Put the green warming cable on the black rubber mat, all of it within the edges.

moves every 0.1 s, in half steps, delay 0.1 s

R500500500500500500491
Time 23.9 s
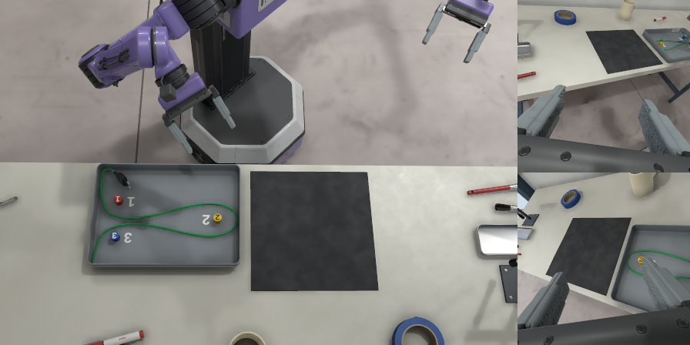C567 R492752372552561440415526454094e420784436 L626754431459550423411497545094e627709552

R499508497499496502500
R497520490500488506486
R493534484497478512500
R491546479497470514487
R490554477498466516500
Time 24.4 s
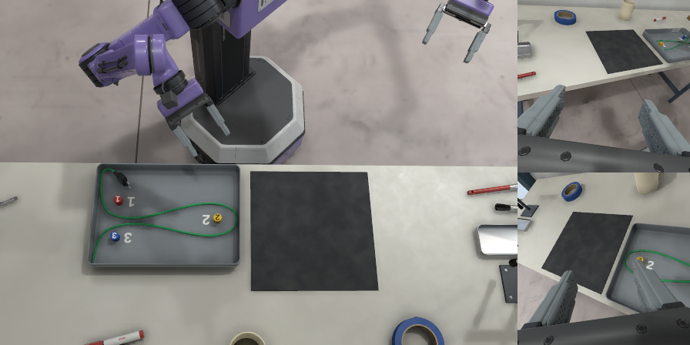C567 R491756370554562444419522446059e420784437 L626754431459550423411497545094e627709552

R490556477498466516485
R490558477497466518500
R490560477497466518491
R490564477497466518500
R490568477497466518493
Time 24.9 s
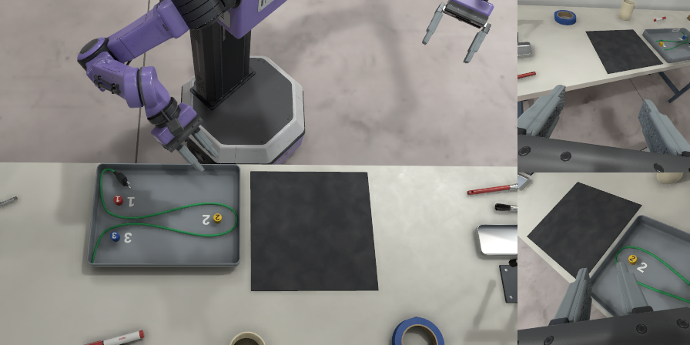C567 R489769364559569457434510426034e419784440 L626754431459550423411497545094e627709552

R490574477496466516500
R490580477496468516497
R490574481497472514500
R493560486497478512500
R495538491499486508500
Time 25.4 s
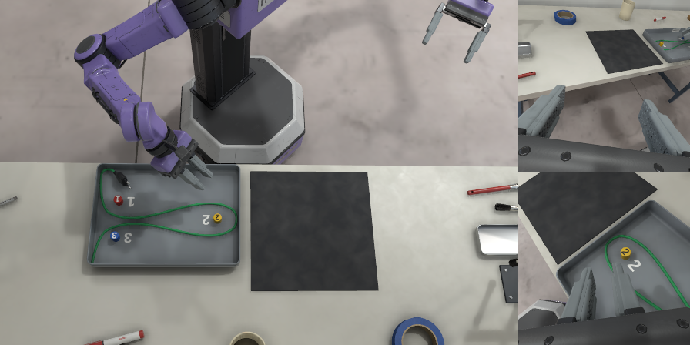C567 R487785359559575470453501412024e418782441 L626754431459550423411497545094e627709552

hold
R498506499
R500500500
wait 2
R505504498
R510514496
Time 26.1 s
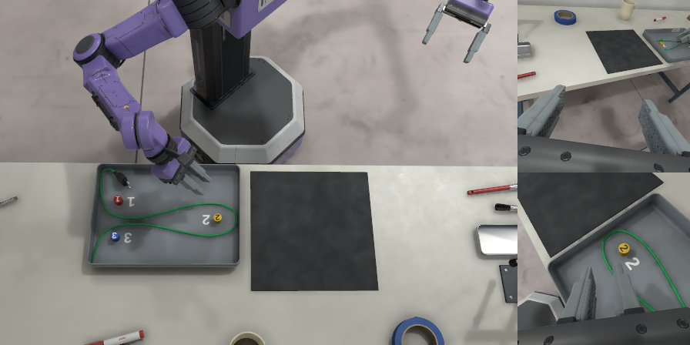C567 R486789358558577473457500410024e417781441 L626754431459550423411497545094e627709552

R522528489
R532544485500502500500
R539550483
R539552483
R536546485
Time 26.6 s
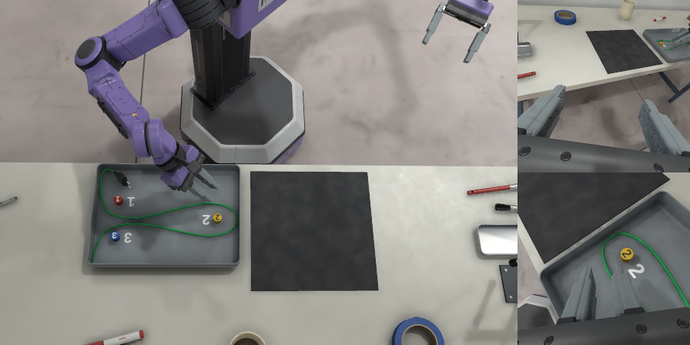C567 R492796356558577472457500410024e419782439 L626754431459550423411497545094e627709552

R529540486
R525534486
R522528489
R516520493
hold
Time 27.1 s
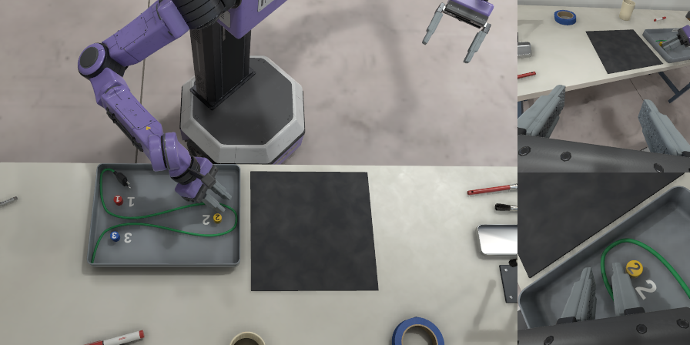C567 R498805353558577472457500410024e420783435 L626754431459550423411497545094e627709552

hold
R500500500500500500476
hold
R500500500
hold
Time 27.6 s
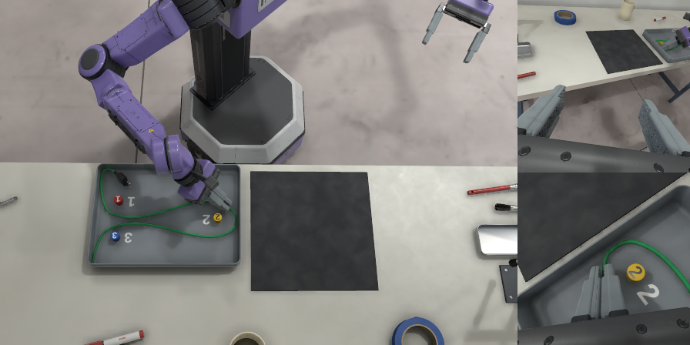C567 R499806353558577472457500410005e421783435 L626754431459550423411497545094e627709552

hold
hold
R500484500
R498466499500502500500
R494444500500504500500
R487432499500506500500
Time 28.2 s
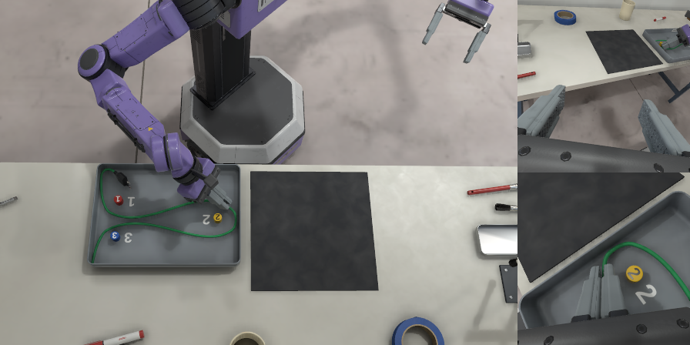C567 R499802352558577472456500410005e421783434 L626754431459550423411497545094e627709552

R475418497499512497500
R461408495499518497500
R447398494497526497500
R435394491497530497500
R428392490497532497500
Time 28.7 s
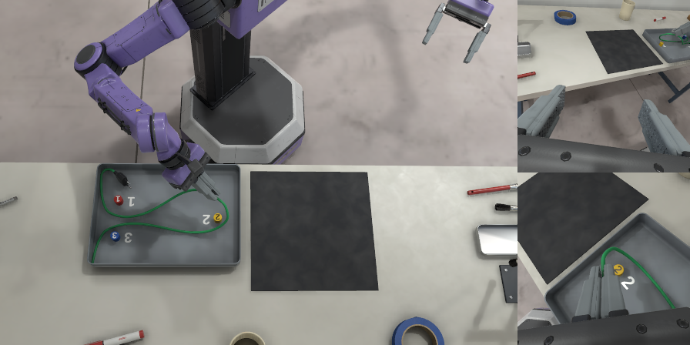C567 R491783351555575463445500417005e419780433 L626754431459550423411497545094e627709552

R426392492499530497500
R424392491499528497500
R425390489498526499500
R425390489498526499500
R426390490500524500500
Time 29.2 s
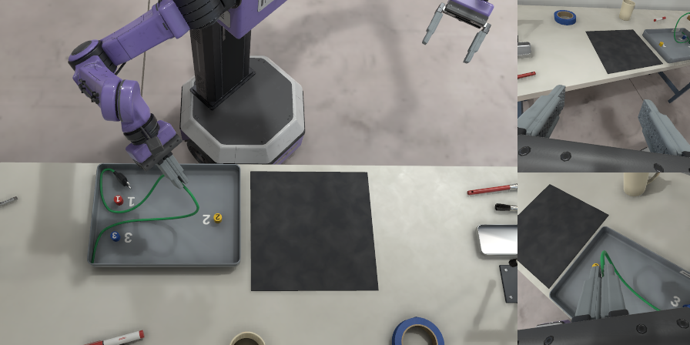C567 R475758349547573451428500431005e418774432 L626754431459550423411497545094e627709552

R430388491500526500500
R435386491500526500500
R438382492500526500500
R443382492500526500500
R447386494500526500500
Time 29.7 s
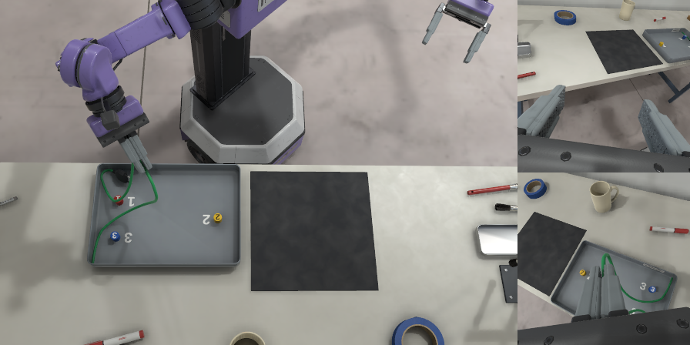C567 R460733347537573443416501446005e417762424 L626754431459550423411497545094e627709552

R451396493499524502500
R462418493499520502500
R474440494499514502500
R484466496
hold
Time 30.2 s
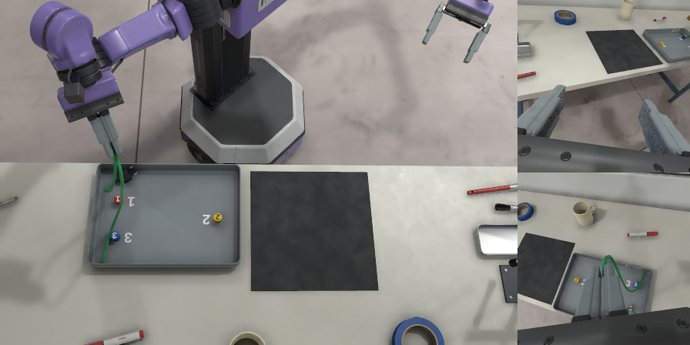C567 R451714346528573438409500459004e421749416 L626754431459550423411497545094e627709552

hold
hold
hold
hold
hold
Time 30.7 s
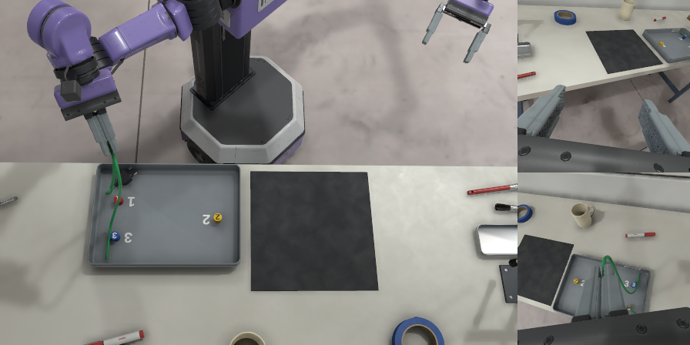C567 R450713346527573438409500460005e422748415 L626754431459550423411497545094e627709552

R500494500e500494500 L500492500e500494500
R500482500e500482500 L500480500e500482500
R500466500e500466500 L500464500e500466500
R501450503e501454498 L499452502e500454500
R501438503e505444493 L499440502e497444501
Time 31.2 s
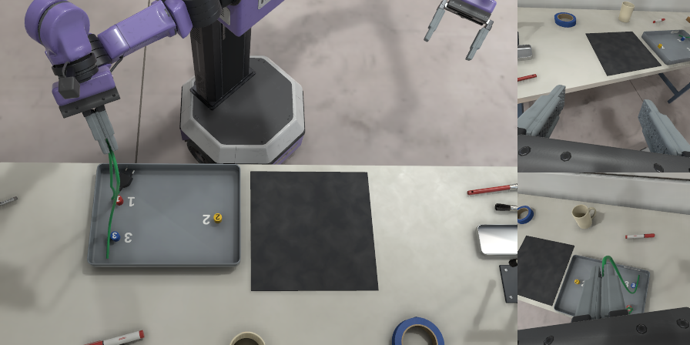C567 R450709346527573438408500460004e422745415 L626749431459550423411497545094e627706552

R499436502e504442495 L501440503e497444501
R500442500e501446496 L502444501e498446499
R500448500e500450500 L500450500e500450500
R500450500e500452500 L500450500e500450500
R500450500e499452502 L500450500e500450500
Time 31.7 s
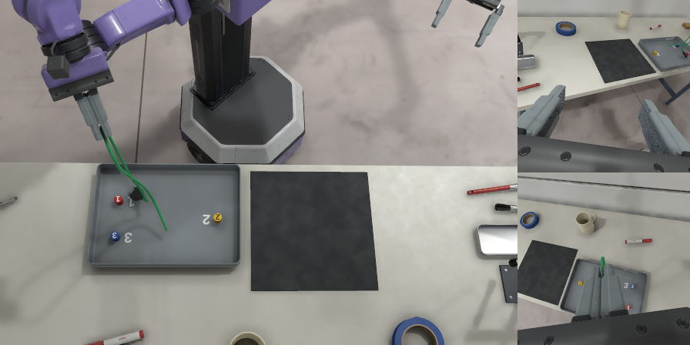C567 R450696346527573438408500460005e423733414 L626737431459550423411497545094e626694553

R500450500e499452502 L500450500e500450500
R500448500e500450500 L500448500e500450500
R500450500e500452500 L500450500e500450500
R500450500e499452502 L500452500e500450500
R499450502e499452502 L500450500e500450500
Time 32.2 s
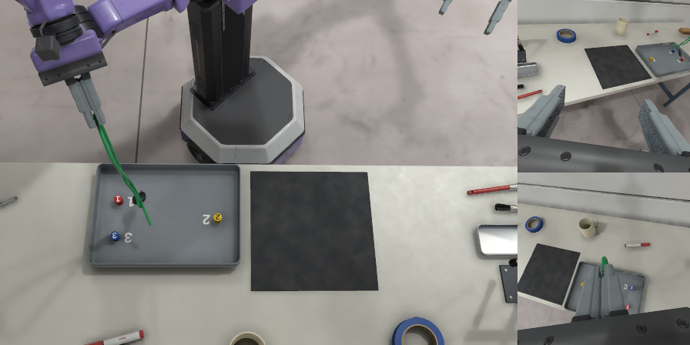C567 R450685346527573438408500460005e423721414 L626725431459550423411497545094e626683552

R499450502e499452502 L500452500e500450500
R501456503e496456505 L499456502e502454501
R502468501e494466509 L501470503e504462500
hold
hold
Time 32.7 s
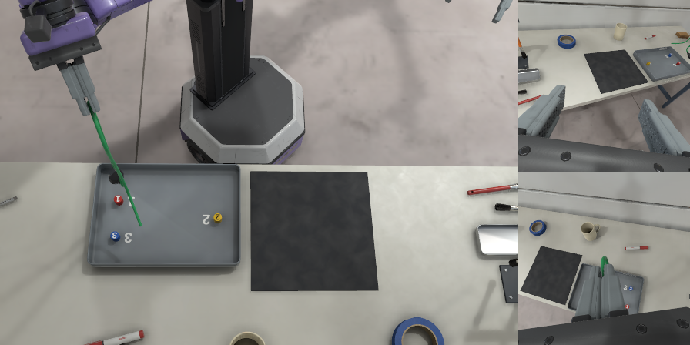C567 R450676346527573438408500460004e422711415 L626716431459550423411497545094e627672552

L500500500
hold
hold
L500498500
hold
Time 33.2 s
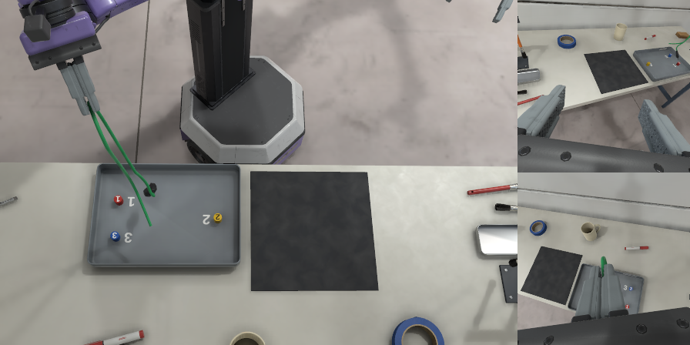C567 R450675346527573438409500460004e422710415 L626716431459550423411497545094e627671552

hold
hold
hold
hold
hold
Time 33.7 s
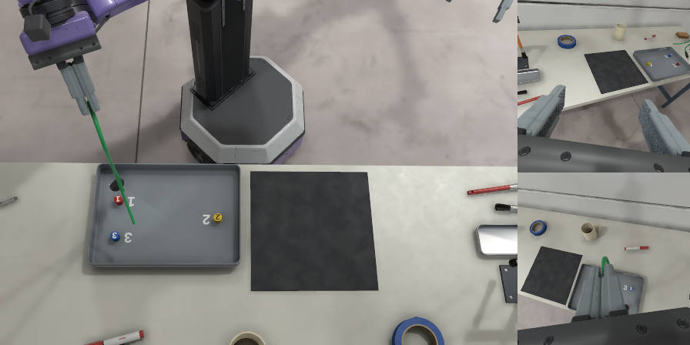C567 R450675346527573438408500460004e422710415 L626716431459550423411497545094e627671552

hold
hold
hold
hold
hold
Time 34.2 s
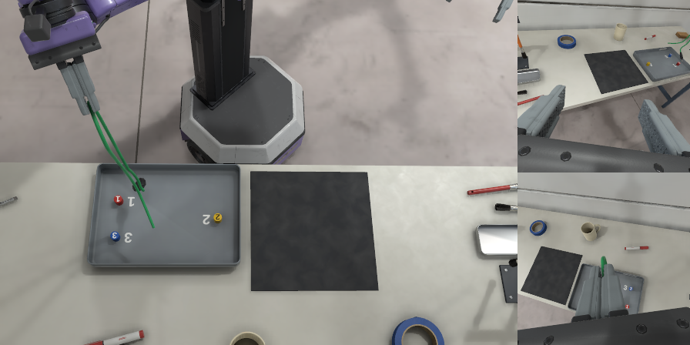C567 R450675346527573438408500460004e422710415 L626716431459550423411497545094e627671552

hold
hold
hold
hold
hold
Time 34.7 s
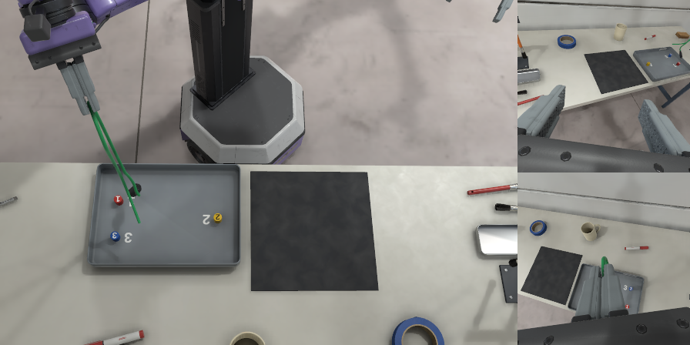C567 R450675346527573438408500460004e422710415 L626716431459550423411497545094e627671552

hold
hold
hold
hold
hold
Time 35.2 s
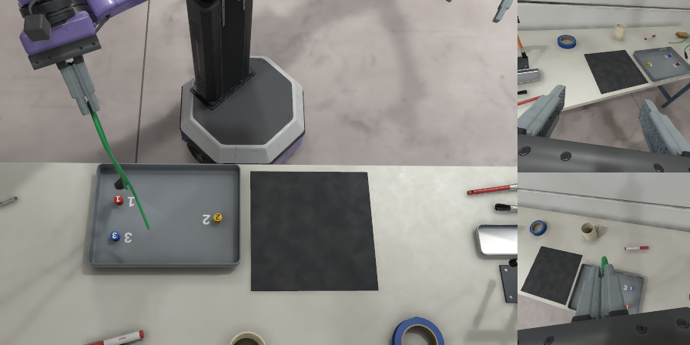C567 R450675346527573438408500460004e422710415 L626716431459550423411497545094e627671552

hold
hold
hold
hold
hold
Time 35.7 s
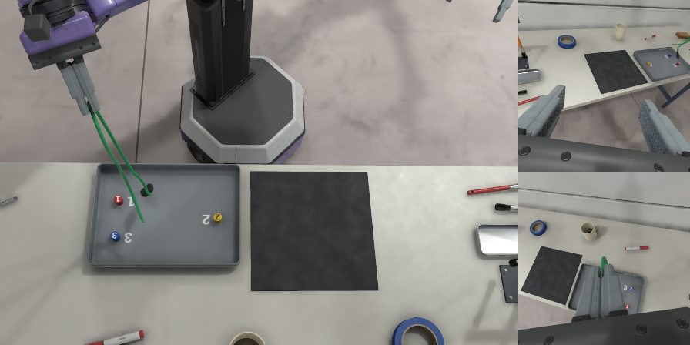C567 R450675346527573438408500460004e422710415 L626716431459550423411497545094e627671552

hold
hold
hold
hold
hold
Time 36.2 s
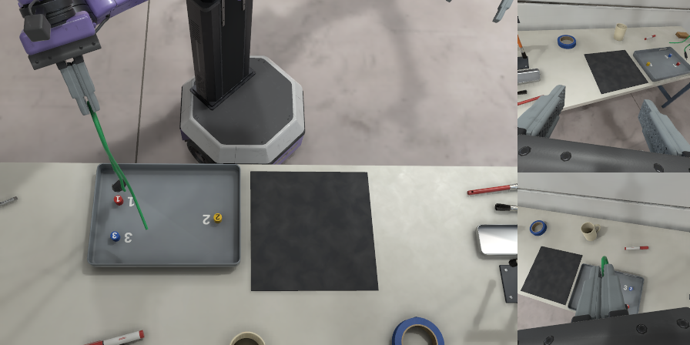C567 R450675346527573438408500460004e422710415 L626716431459550423411497545094e627671552

hold
hold
hold
hold
hold
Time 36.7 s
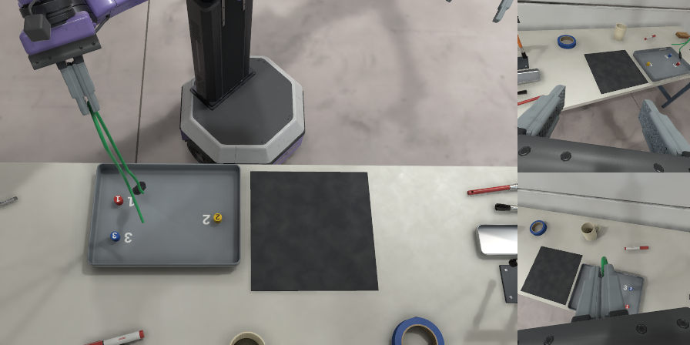C567 R450675346527573438408500460004e422710415 L626716431459550423411497545094e627671552

hold
hold
hold
hold
R509500499
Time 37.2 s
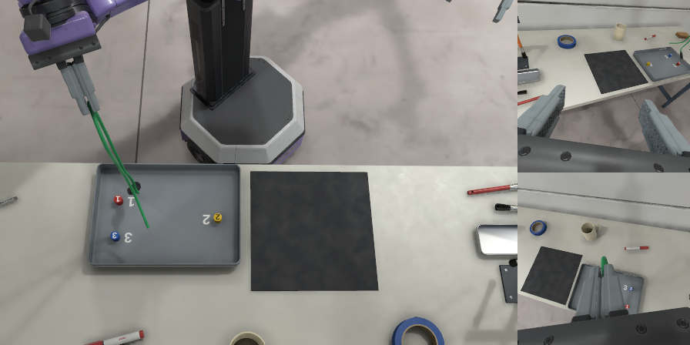C567 R450675346527573438408500460004e422710415 L626716431459550423411497545094e627671552

R520500497500498500500
R534500496500494500500
R543498494498492499500
R554498494498490499500
R564500491498488499500
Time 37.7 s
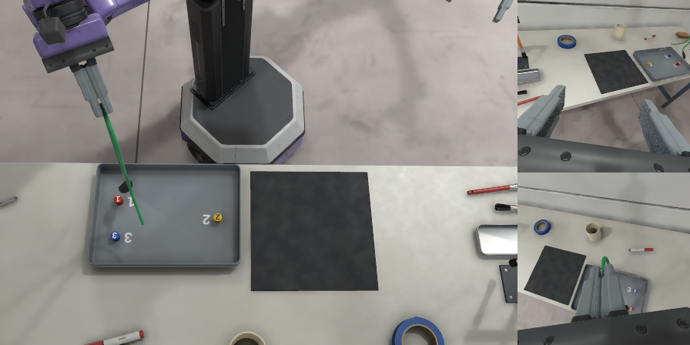C567 R456675345529573438410500457004e423710414 L626716431459550423411497545094e627671552

R575500489501486498500
R584500489501486498500
R596500487500484500500
R607500485498482499500
R616498484498478499500
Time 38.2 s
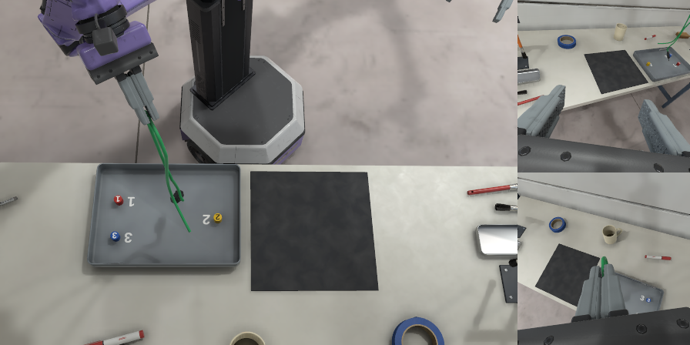C567 R474676343536573442415500447004e428708408 L626716431459550423411497545094e627671552

R623498483499478497500
R630498481499476497500
R633498480497476497500
R635500481497476497500
R635500481497476497500
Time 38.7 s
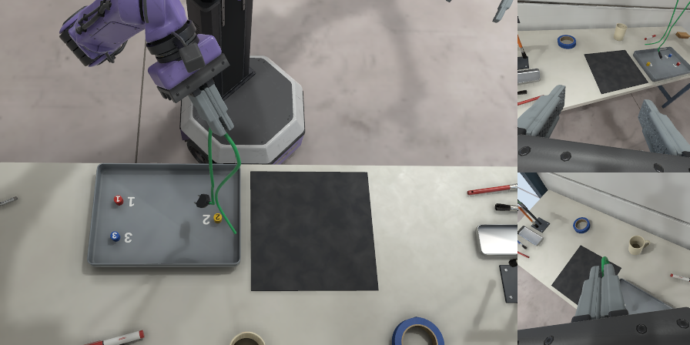C567 R503676339546572449426500433004e438704400 L626716431460550423411497545094e627671552

R634502483497476497500
R630510481497476497500
R616536484497480497500
R598568486497484497500
R577598486497486497500
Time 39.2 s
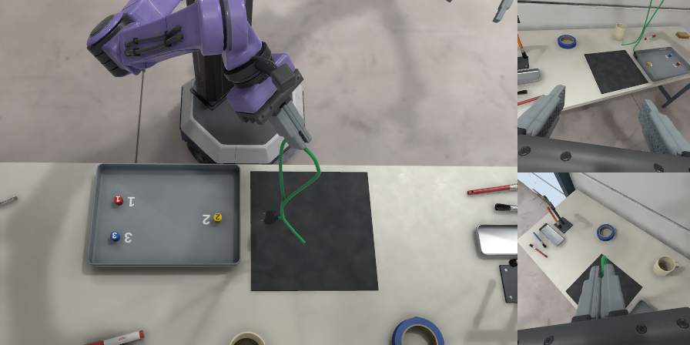C567 R531679335556571457438500421004e451700393 L626716431459550423411497545094e627671552

R561610482497488497500
R558606463498488495500
R563594446498488495500
R580578440496490494500e550526477
R596568448496490494500
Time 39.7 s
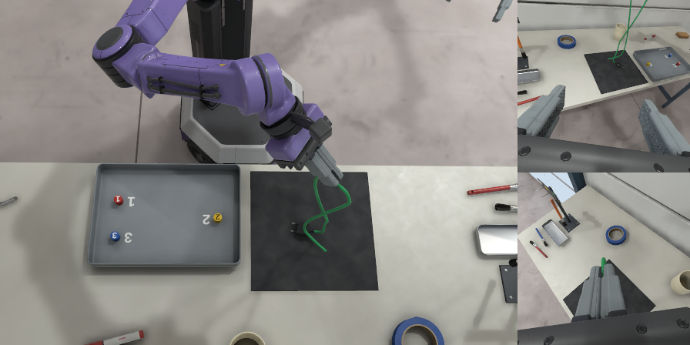C567 R546701328561569461446501416004e453706391 L625716431460550423411497545094e627671552

R608560472497490497500
R612556500497490497500
R607552534498492499500
R596552562498492499500
R573554588500492500500
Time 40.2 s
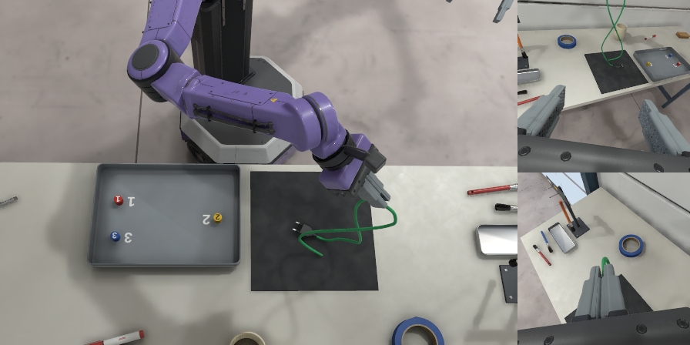C567 R570715326566567465453501412004e468711386 L626716431459550423411497545094e627671552

R548558601499492502500
R517560613501492503500
R491562613502490505500
R463564608504490506500e430516519
R441564597504490506500e420510526
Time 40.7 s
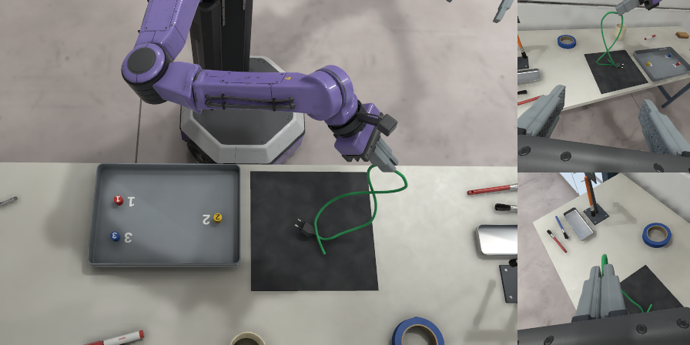C567 R577728349567568469458500409004e464715387 L626716431459550423411497545094e627671552

R420566582504490506500e405502537
R405566563503490508500
R395570542503490508500
R390572520504490506500
R391574497502492505500
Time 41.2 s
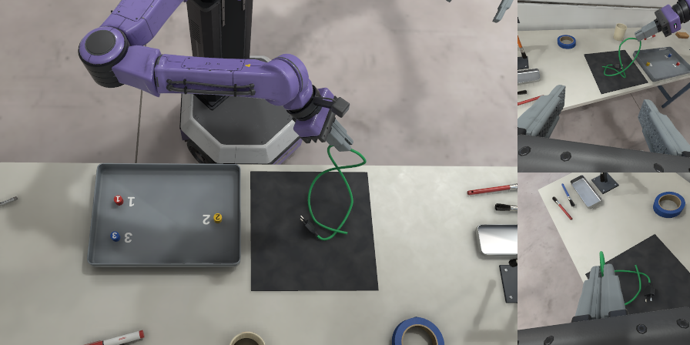C567 R558743365565571475465500406004e443714396 L626716431459550423411497546094e627671552

R393576476503492503500
R401576456501492503500
R411574436500492500500
R429572420500492500500
R445572407499494497500
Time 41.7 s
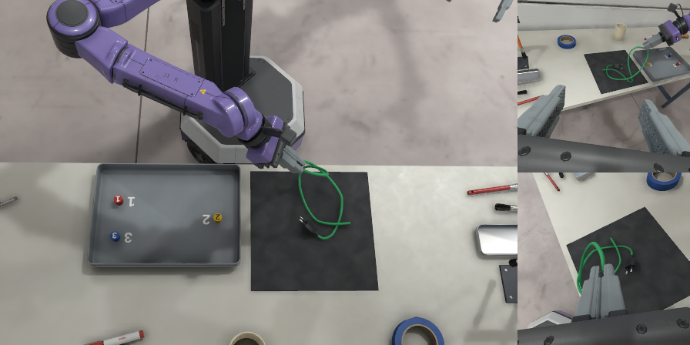C567 R537760357566572480471500404004e428709408 L626716431459550423411497545094e627671552

R470570397498494495500
R490570392496494494500
R517568395498492495500
R540568402498492495500
R566568417498492495500e597560442
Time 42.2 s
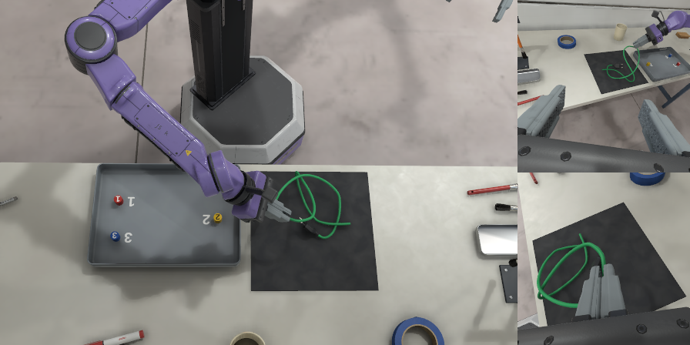C567 R533775334570570484477501403004e435714401 L626716431460550423411497545094e627671552

R583568432498494495500
R592566453498494495500
R593560473497496497500
R584552491497496497500
R575544502498496499500
